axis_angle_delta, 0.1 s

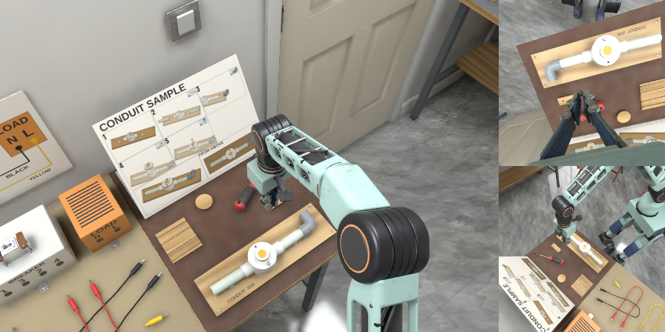R 609 7 121, 1 0 -100, -39 92 -1, 8. Camera 109 147 1082, 54 -10 -84, -21 -98 -2

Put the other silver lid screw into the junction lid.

position: -4.1 3.2 -0.1; rotation: 0.32 0.92 0.21 0.6; gripper: 0.0
